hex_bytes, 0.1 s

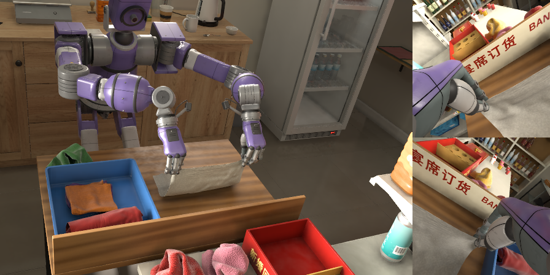R 26 781 1069, 5 100 2, 38 0 -93, 0, tips 14 44 125, 22 51 126, 3 49 126, -13 47 122. L 254 781 1163, -5 100 -2, -38 0 92, 0, tips 15 -40 125, 20 -52 126, 4 -47 125, -13 -47 122. Base. Camera 927, 8 52 85, 99 -16 0

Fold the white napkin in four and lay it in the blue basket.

800828869800800800FFF8008008008008008008008008008008008007FE7E0870800800800FFF800800800800800800800800800800800800800800800
